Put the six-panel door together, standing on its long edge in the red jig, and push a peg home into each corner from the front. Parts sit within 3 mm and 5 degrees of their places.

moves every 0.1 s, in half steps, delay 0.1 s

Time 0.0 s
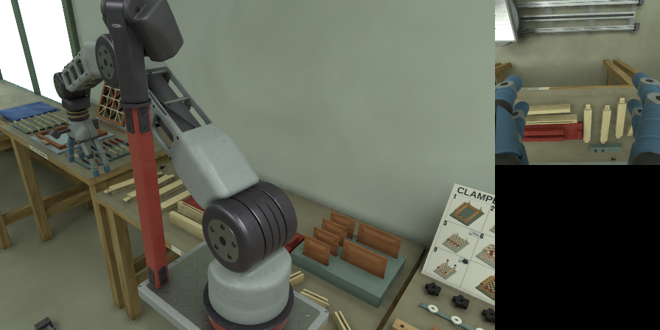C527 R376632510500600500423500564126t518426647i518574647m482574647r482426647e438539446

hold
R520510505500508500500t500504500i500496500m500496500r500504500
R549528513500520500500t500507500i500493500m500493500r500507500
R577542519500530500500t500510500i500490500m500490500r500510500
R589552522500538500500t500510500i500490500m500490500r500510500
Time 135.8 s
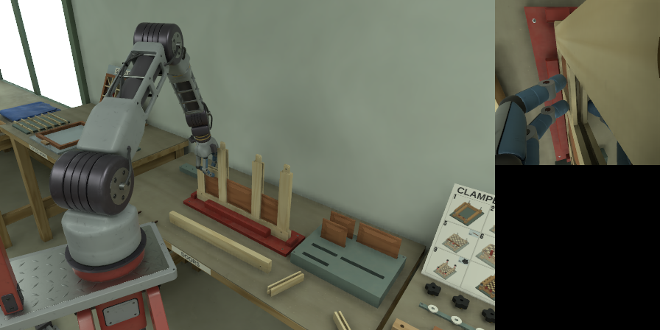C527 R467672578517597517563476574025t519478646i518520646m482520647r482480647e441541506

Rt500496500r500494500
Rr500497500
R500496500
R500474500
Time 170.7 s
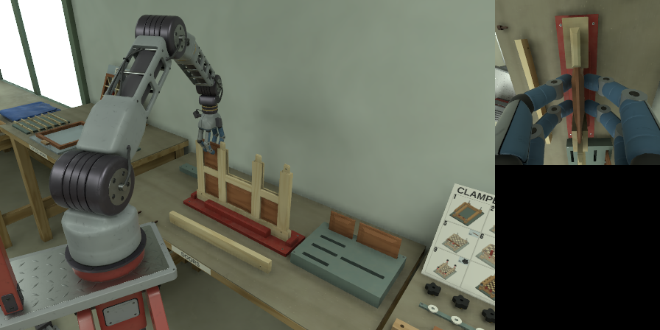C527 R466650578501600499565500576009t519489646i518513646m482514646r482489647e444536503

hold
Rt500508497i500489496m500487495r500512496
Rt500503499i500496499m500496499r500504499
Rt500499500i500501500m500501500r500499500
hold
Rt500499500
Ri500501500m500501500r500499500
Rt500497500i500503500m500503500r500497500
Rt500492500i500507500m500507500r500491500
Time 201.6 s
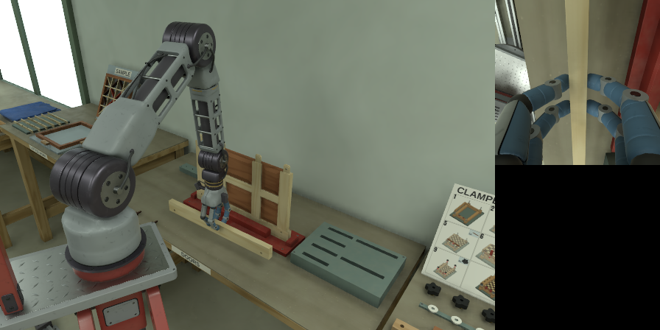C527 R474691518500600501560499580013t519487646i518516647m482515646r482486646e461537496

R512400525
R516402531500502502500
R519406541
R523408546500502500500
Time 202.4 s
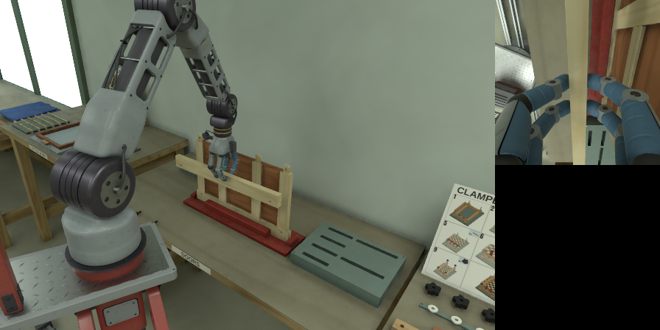C527 R481650533500600501562500579013t519487646i518516647m482515646r482486646e452515479

R525410550500502500500
R527412552500502500500
R530426554500502500500
R536446557500502500500
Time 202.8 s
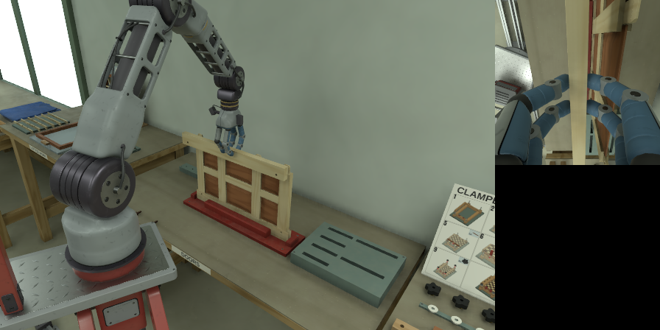C527 R487631543500600500563500578013t519487646i518516647m482515646r482486646e451512476

R537478553
R531502542
R518510523
hold
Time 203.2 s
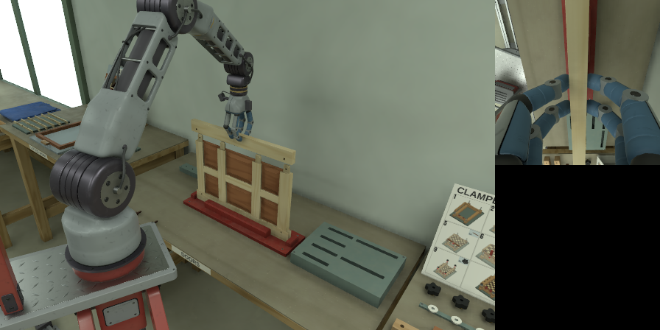C527 R494626555500600500563500577013t519487646i518516647m482515646r482486646e454518482

hold
R500504498
R500508498500498502500
R500510498
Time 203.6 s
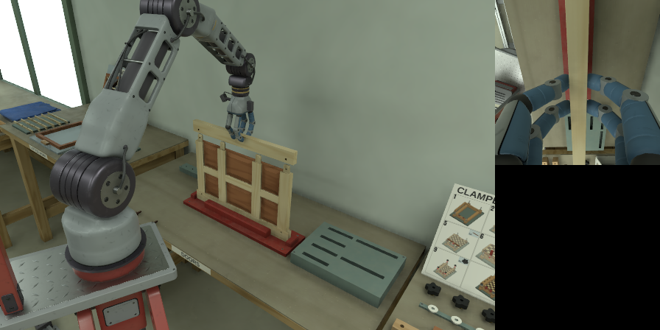C527 R495626555500600500563500577013t519487646i518516647m482515646r482486646e455519482

R500510500
R500512500
R500512500
R500506500
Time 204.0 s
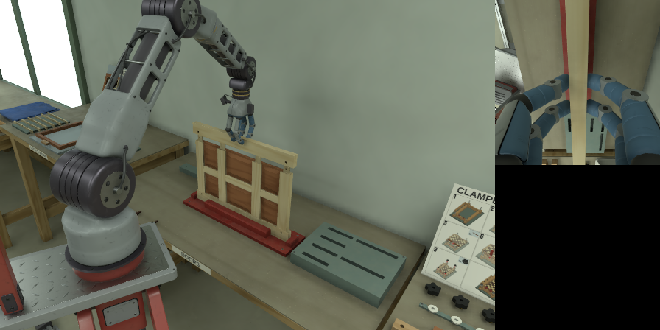C527 R495629555499600500563501578013t519487646i518516647m482515646r482486646e455519483

hold
hold
hold
R500504500
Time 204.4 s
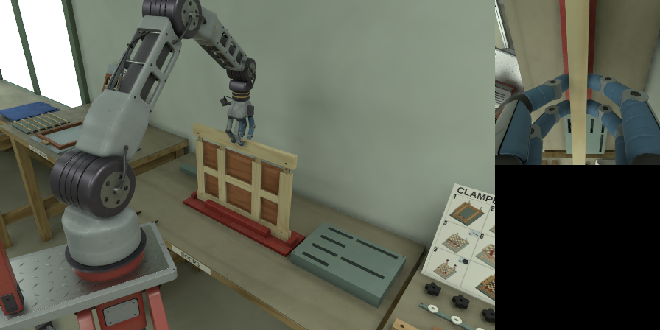C527 R495630555499600500563501578013t519487646i518516647m482515646r482486646e455520483

R500510500
R500516500
R500518500
R500520500
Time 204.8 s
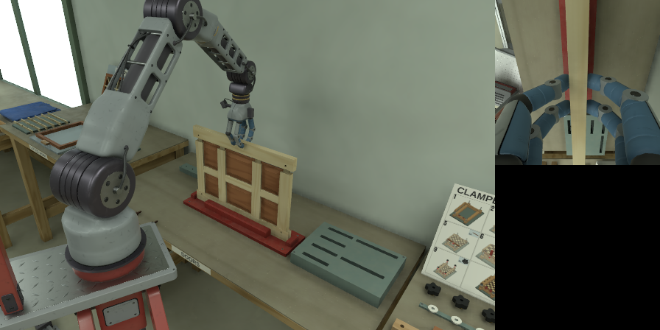C527 R495633555499600500563501578013t519487646i518516647m482515646r482486646e456521484

R500518500
R500512500
hold
hold
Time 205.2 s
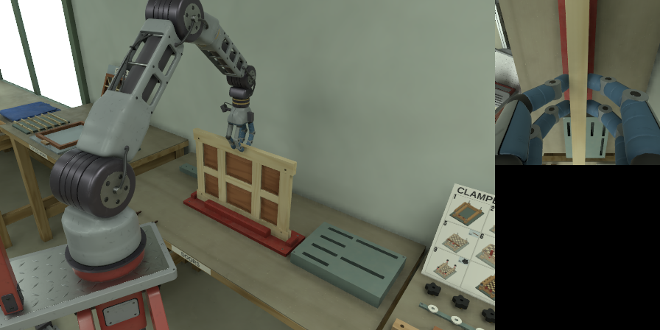C527 R495635555499600500563500578013t519487646i518516647m482515646r482486646e456522485

Rt500526486r500536477
Rt500518491i500471485m500467482r500532481
Rt500504500i500484496m500486496r500513496
Rt500474507i500518506m500518506r500480506
Rt500452503i500547503m500547503r500451503
Rt500452500i500554499m500555500r500445499
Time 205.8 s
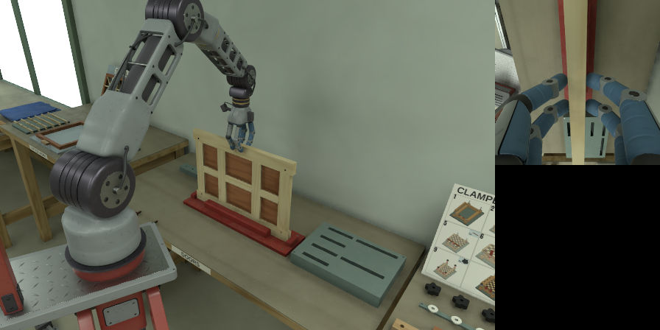C527 R495635555499600500563500578033t519473652i518522651m482522650r482478650e456522485

Rt500467495i500541494
Rt500483496i500521495m500521495r500480495
Rt500492497
Rt500495498i500503499
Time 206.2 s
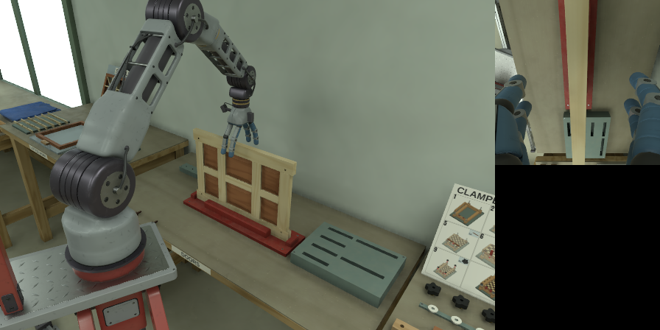C527 R495636555499600500563501578126t519429648i518573647m482572648r482428647e456522485

hold
Rt500508500i500496500m500497500r500503500
Rt500513500i500493500m500493500r500506500
Rt500512500i500491500m500490500r500509500
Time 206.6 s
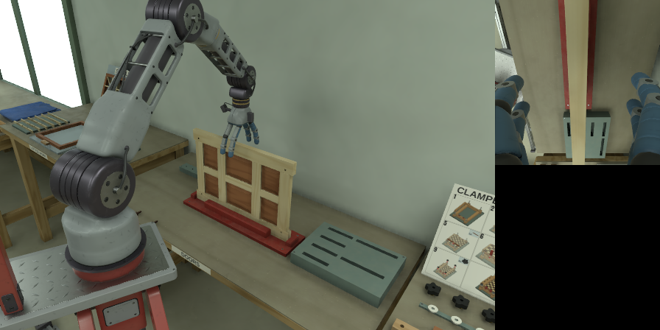C527 R495636555499600500563501578120t519434647i518570647m482570647r482430647e456522485

Rt500508499i500490499m500490499r500510499
Rt500505499i500490499m500490499r500510499
Rt500504500i500490500m500490500r500510500
Rt500504500i500490500m500490500r500510500
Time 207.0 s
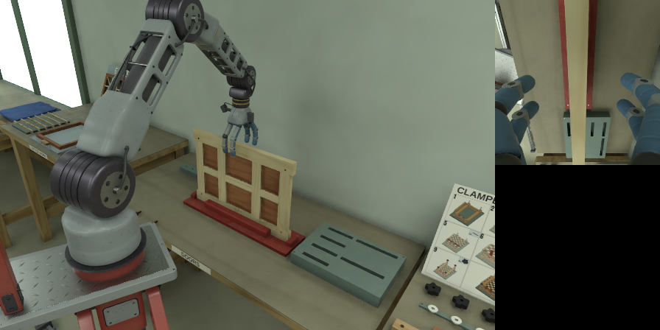C527 R495636555499600500563500578098t519443646i518557647m482557647r482443646e456522485

Rt500505500i500489500m500489500r500511500
Rt500507500i500488498m500489498r500512498
Rt500508500i500488493m500488493r500512493
Rt500508500i500489489m500489489r500511489
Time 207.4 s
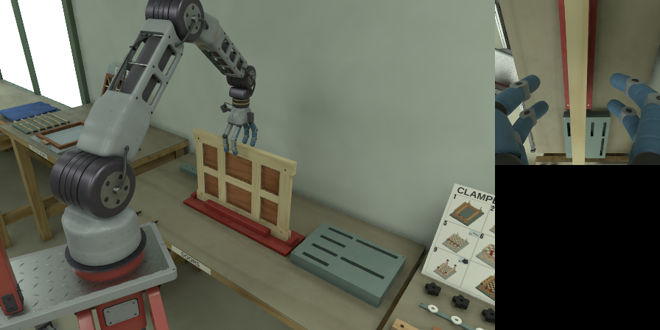C527 R495636555499600500563500578075t519451646i518542644m482543644r482458644e456522485

Rt500508497i500490486m500489486r500510486
Rt500508493i500490490m500490490r500510490
Rt500508490i500495495m500495495r500506495
Rt500509488i500496499m500497499r500504499
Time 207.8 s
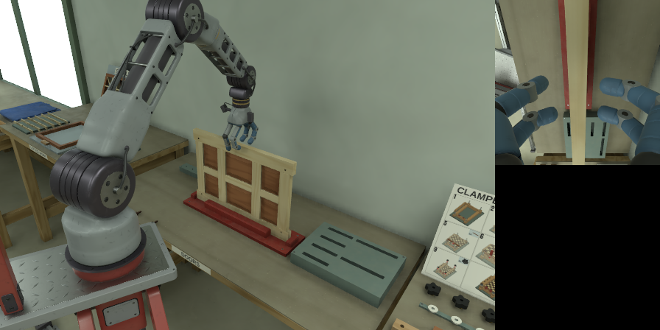C527 R495636555499600500563500578052t519462640i518530631m482530631r482470631e456522485

Rt500509491i500496500m500496500r500504500
Rt500509495
Rt500502503i500496499m500496499r500504499
Rt500503501i500488495m500488495r500512495
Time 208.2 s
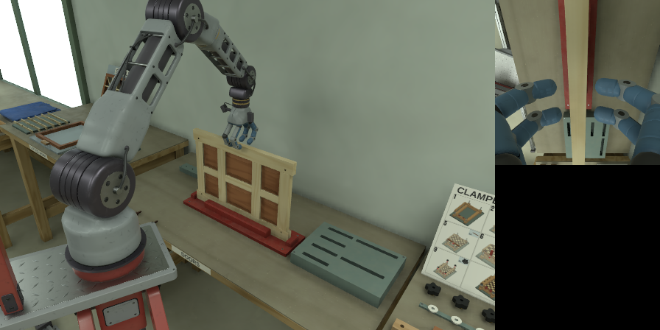C527 R495636555499600500563500578038t519472632i518526631m482526631r482474631e456522485

Rt500496498i500501500m500499500r500500501
Rt500500497i500503501m500503501r500497501
Rt500503498i500504502m500504502r500496502
R500488500t500504500i500502501m500503501r500497501
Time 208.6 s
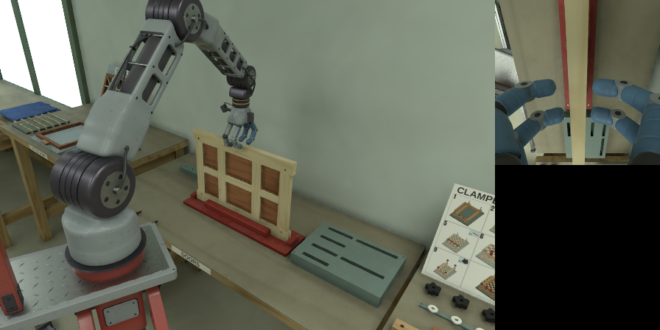C527 R495636555499600500563501578037t519471631i518525630m482525630r482475630e456522485

R500468500
R500452500r500499500
R500446500
R500458500
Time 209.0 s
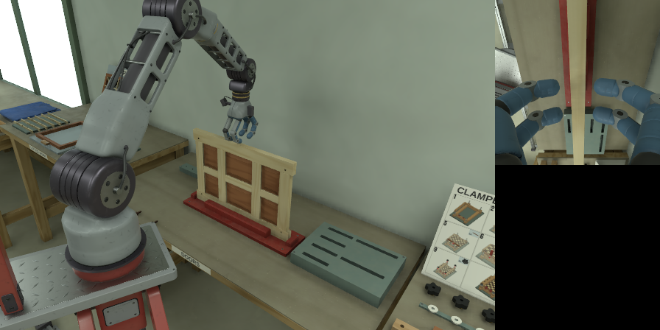C527 R495627555499600500563500578035t519474631i518525631m482526631r482474631e455519482

R500480500
hold
hold
B502501500
B508503500
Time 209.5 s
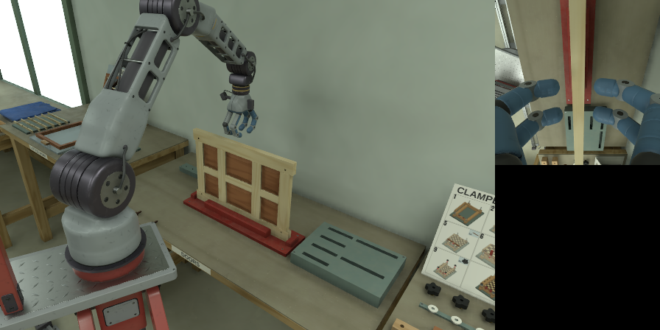C527 R495624555499600500563501578035t519474631i518525631m482526631r482474631e454518482

B516507500
B525511500
B534515501
B541518501
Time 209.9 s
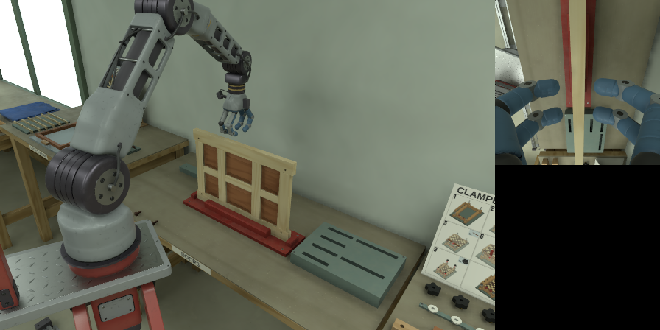C527 R490624559499600500563500578035t519474631i518525631m482526631r482474631e450518486

B548521501
B553523501
B558525501
B561527501
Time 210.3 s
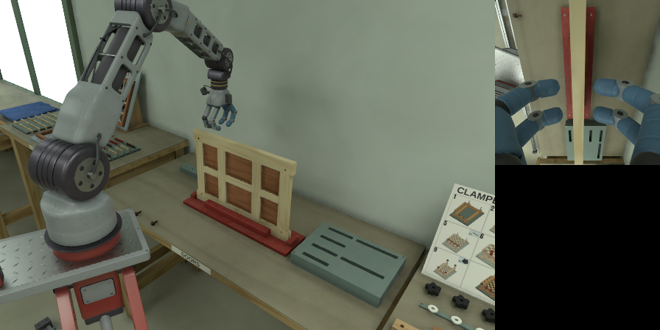C527 R470624575499600500562500578035t519474631i518525631m482526631r482474631e427518504

B564528501
B565528502
B566529502
B565528501
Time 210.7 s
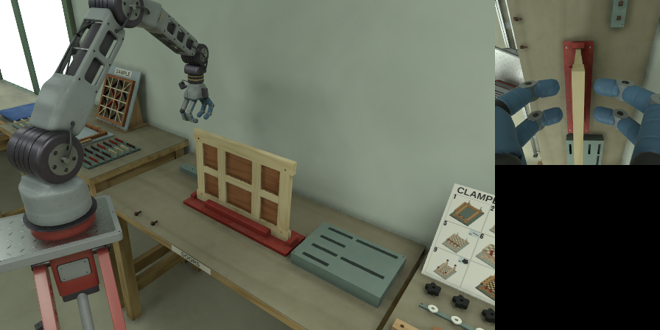C527 R446625594499600500562501578035t519474631i518525631m482526631r482474631e404518523

B562526501
B558525501
B554524501
B549521501
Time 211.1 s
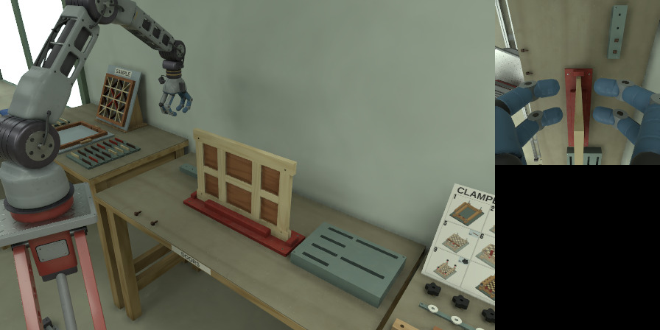C527 R427624610499600500562500579035t519474631i518525631m482526631r482474631e387518536

B542518501
B535515501
B527511500
B519508500
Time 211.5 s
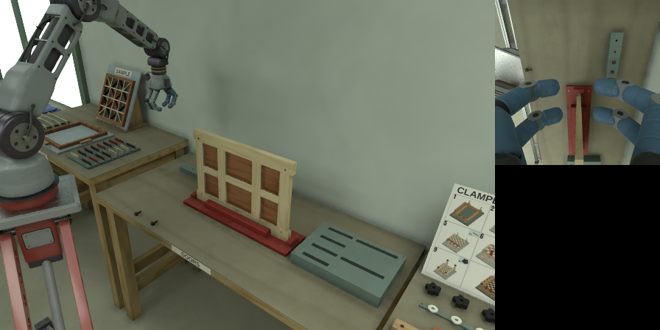C527 R410624623499600500562500579035t519474631i518525631m482526631r482474631e371518549

B510505500
hold
hold
hold
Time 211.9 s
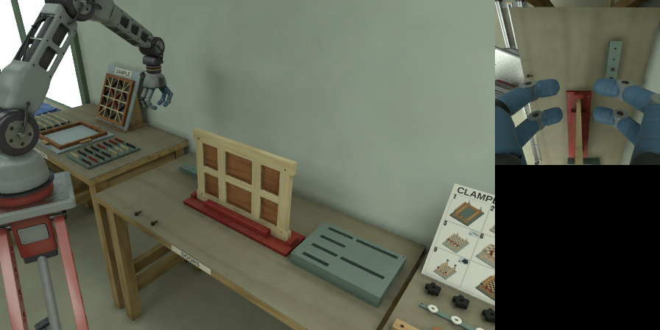C527 R406624627499600500562501579035t519474631i518525631m482526631r482474631e367518553

hold
hold
R515532509496500504500
R531564520489500507500
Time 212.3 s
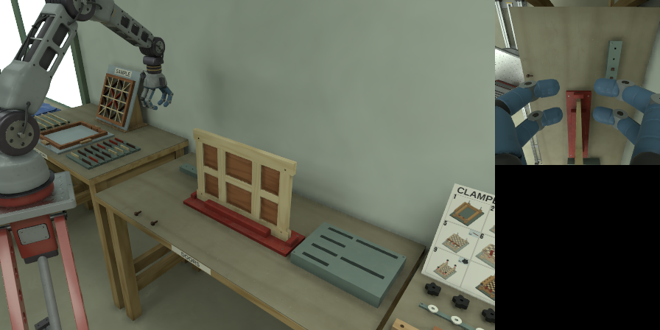C527 R407626627498600499562502579035t519474631i518525631m482526631r482474631e368520554

R542590529487500511500
R542592531487500509500
R546600531492502505500
R546600531
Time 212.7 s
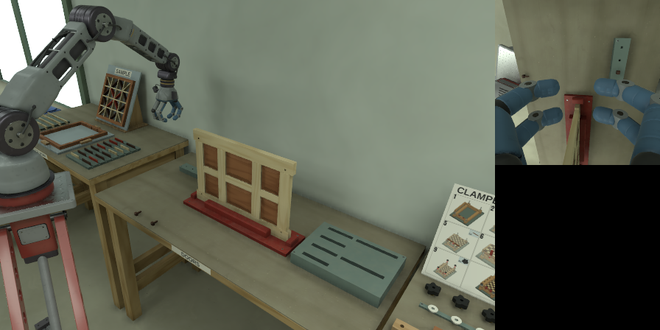C527 R416646633491599490562513578035t519474631i518525631m482526631r482474631e379540567

R548598527508500495500
R546600527515500489500
R546596527517500487500
R548598529513502489500
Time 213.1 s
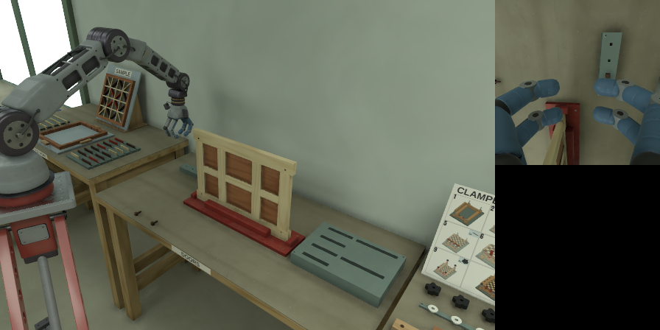C527 R426667639497600498562504578035t519474631i518525631m482526631r482474631e385555573

R548596531509502491500
R548598533
R546598531
R544596529500502500500
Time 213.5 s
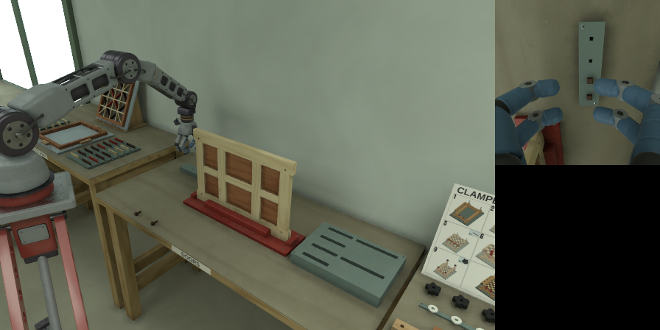C527 R435685645500600501563499578035t519474631i518525631m482526631r482474631e389571576

R529582518
R511564509500500500500
R504534504
hold
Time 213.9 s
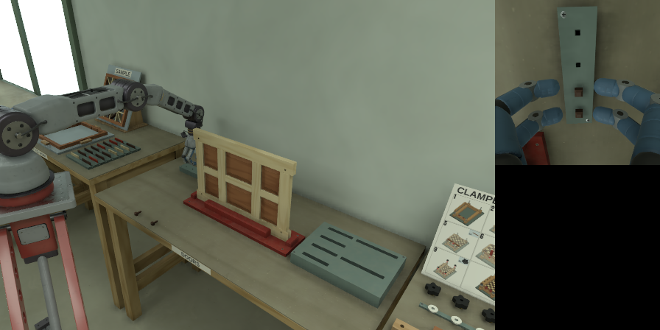C527 R440702648500600500563500577035t519474631i518525631m482526631r482474631e392599578

hold
hold
R500516500t500503500i500498500m500498500r500502500
R500532500t500506500i500495500m500495500r500505500
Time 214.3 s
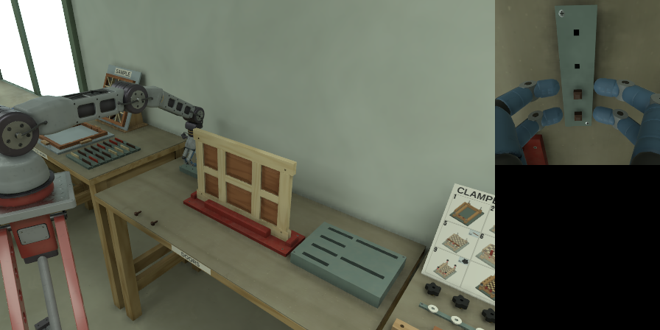C527 R440702648500600500563500577035t519474631i518525631m482526631r482474631e392599577

R500544500500500498500
R500542500i500495500m500495500r500505500
R500534500t500502500i500495500m500495500r500505500
R500520500t500502500i500495500m500495500r500505500
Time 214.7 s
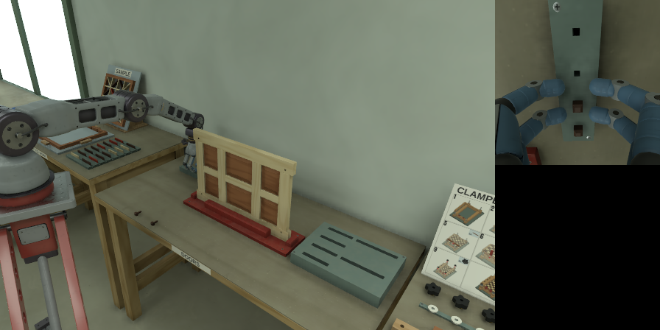C527 R440711648501600500563499577023t519480631i518519631m482520631r482481631e392609577

R500508500t500503500i500495500m500495500r500505500
Rt500503500i500495500m500495500r500505500
Rt500504500i500495500m500495500r500505500
Rt500504500i500495500m500495500r500505500
